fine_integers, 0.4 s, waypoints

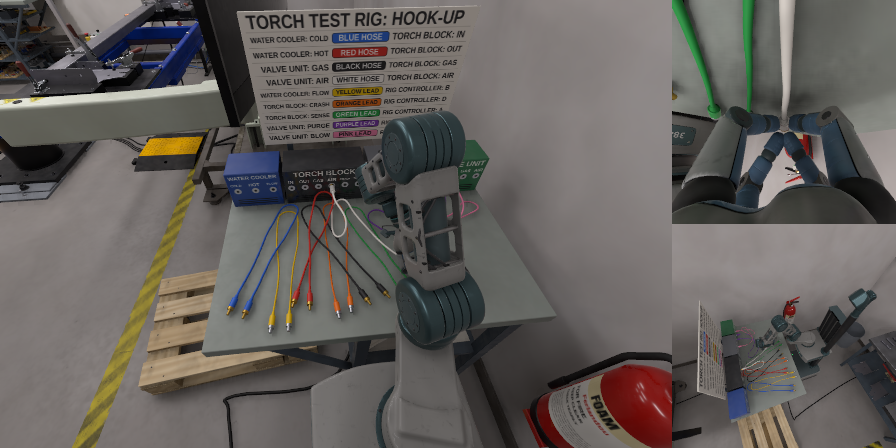R 385 -137 40, -56 -44 -70, 5 -87 49, 9, tips 0 -19 155, 20 0 155, 0 9 151, -10 0 151. Base. Head -6 49. Camera 18 155 687, 66 -7 -75, -10 -100 0
38525,-13687,3975,25072,-1366,-7894,937,0,-1905,15499,2016,0,15541,0,932,15090,-992,0,15093,0,0,0,-997,8486

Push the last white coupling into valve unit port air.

41996,-18085,9187,26728,4048,-6166,0,0,-320,14611,-780,100,13844,0,-737,14001,697,0,14003,3,0,0,-1011,8486
